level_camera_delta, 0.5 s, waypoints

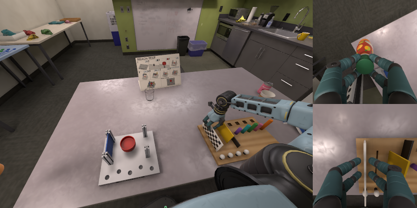R 332 576 392, 0 100 0, 98 0 18, 16, tips 19 -16 131, 19 16 131, -19 16 131, -19 -16 131. L -612 279 109, 0 100 0, 28 0 96, 16, tips 19 16 130, 19 -16 130, -19 -13 130, -19 12 130. Base. Camera 1426, 0 71 71, 100 0 0

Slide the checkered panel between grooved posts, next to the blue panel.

R500500500500500500486t500507500i500492500m500492500r500506500 L501498500500500500485t499475487i506536475m507528483r507471482 B500500500
